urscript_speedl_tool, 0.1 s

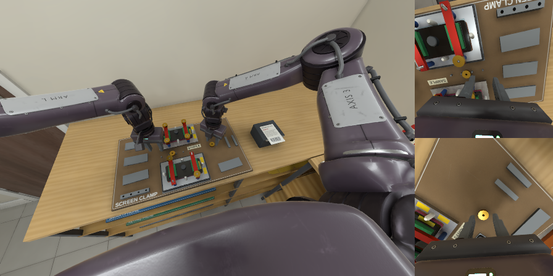R 26 569 396, 0 100 -1, 86 -1 -51, 40. L -228 524 323, 0 100 -1, -100 0 -2, 40. Base. Camera 622, 0 81 59, 100 0 0

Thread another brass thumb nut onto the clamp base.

speedl(in_tool([0.011, 0.007, 0.007, 0.00, 0.00, 0.00]), a=5) # right
rq_move(162) # right
speedl(in_tool([-0.004, -0.110, 0.074, 0.01, 0.01, -2.16]), a=5) # left
rq_move(162) # left
set_base([0.000, 0.000, 0.00])
